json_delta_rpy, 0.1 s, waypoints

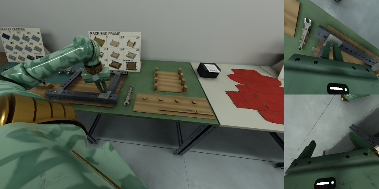R 341 -457 208, 0 -1 -100, 0 100 -1, 110. L 312 451 105, 1 0 -100, -80 60 -1, 12. Base. Head 42 46. Camera 179 54 448, 51 47 -72, 67 -74 0

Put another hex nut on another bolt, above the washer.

{"right": {"position": {"x": 0.0, "y": 0.5, "z": -0.6}, "rotation": {"roll": 0.4, "pitch": 0.1, "yaw": 0.0}}, "left": {"position": {"x": -0.4, "y": 0.8, "z": -6.4}, "rotation": {"roll": 0.0, "pitch": -0.1, "yaw": 0.0}, "grip": 0.08}, "base": {"forward": -0.1, "left": 0.1, "turn_left": 0.0}, "head": {"pan": -0.2, "tilt": 0.0}}
